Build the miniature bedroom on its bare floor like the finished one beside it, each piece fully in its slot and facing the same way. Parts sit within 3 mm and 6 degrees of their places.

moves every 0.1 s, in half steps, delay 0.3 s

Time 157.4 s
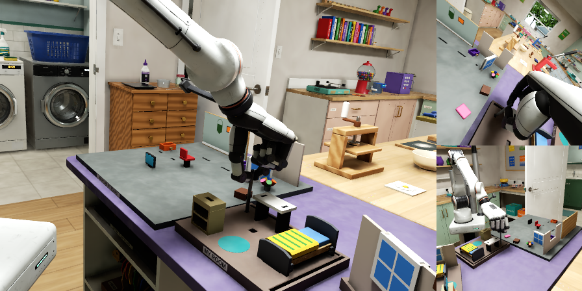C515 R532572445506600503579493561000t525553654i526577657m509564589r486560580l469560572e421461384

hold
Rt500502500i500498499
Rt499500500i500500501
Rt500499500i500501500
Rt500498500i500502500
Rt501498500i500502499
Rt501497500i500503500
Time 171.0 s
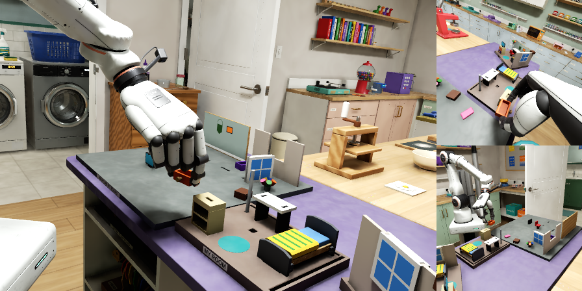C515 R495565425520596521571500429025t521534676i522596678m509564590r486560580l469559572e391461364

R502538484498506500500
R500524496
R500514498
hold
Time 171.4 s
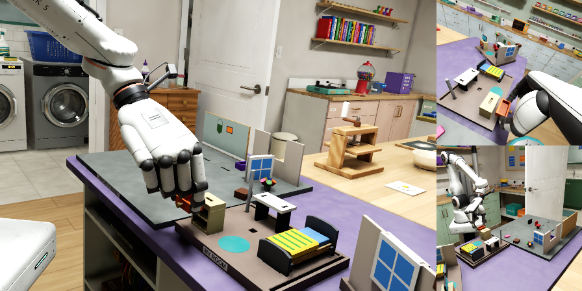C515 R497573414523596517561500421025t521534676i522596678m509564590r486560580l469559572e393460367

hold
hold
R502502502
R504504504
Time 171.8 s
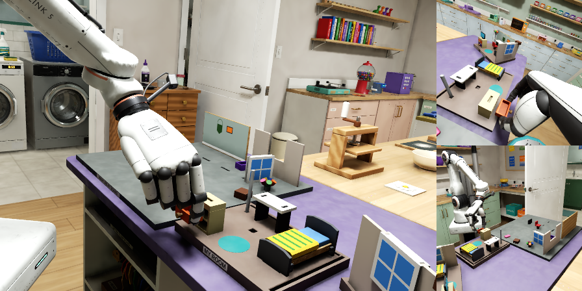C515 R497576414523596517561499421025t521534676i522596678m509564590r486560580l469559572e394460369

R506502505
R506500503
R506498503
R506498503
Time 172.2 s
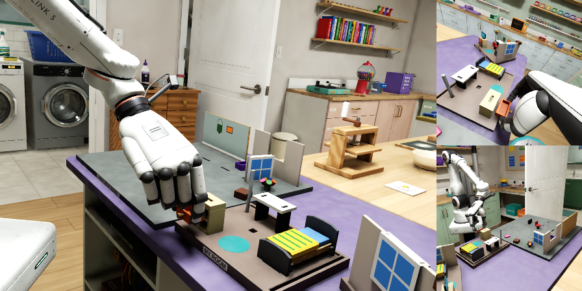C515 R498577415523596516561499421025t521534676i522596678m509564590r486560580l469559572e395460370

R508498505
R509500507
R509500507
R510500505
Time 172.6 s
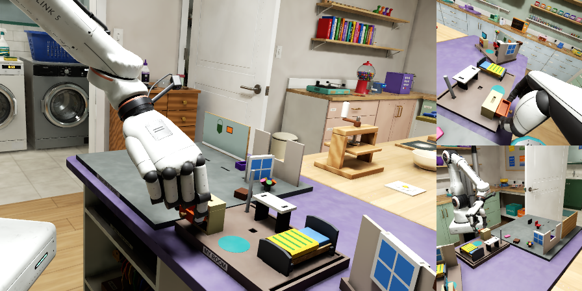C515 R499576416523596516561499421025t521534676i522596678m509564590r486560580l469559572e396460371

R510498505
R508498505
R504500502
R500500500
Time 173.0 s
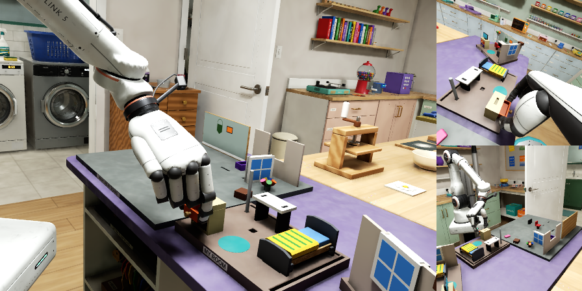C515 R502577417523596516561499421025t521534676i522596678m509564590r486560580l469559572e399460373

hold
hold
hold
hold
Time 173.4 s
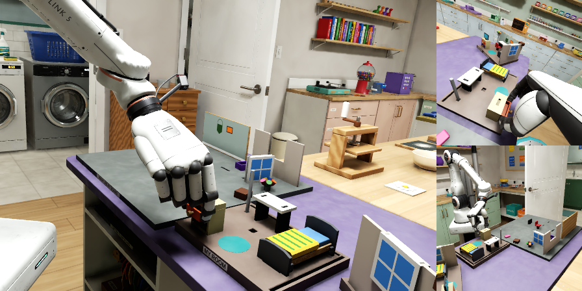C515 R502577418523596516561499421025t521534676i522596678m509564590r486560580l469559572e399460373

hold
hold
hold
hold
